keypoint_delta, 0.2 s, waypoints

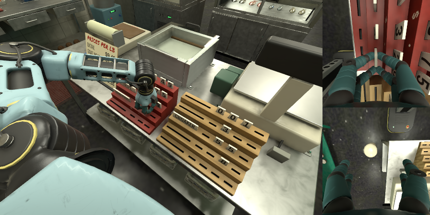R 533 259 -93, 0 100 0, -78 0 63, 112, tips 19 -66 131, 19 66 131, -19 66 131, -19 -66 131. L -65 504 419, -5 98 17, 63 -10 77, 0, tips 19 7 130, 19 -9 130, -19 -5 130, -19 6 130. Base. Head 39 50. Camera 599, 0 77 64, 100 0 0

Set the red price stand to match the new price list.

R500500500501500500501500500 L501506501498500497503499504t500488495i500520489m500516491r500484491 B500499500
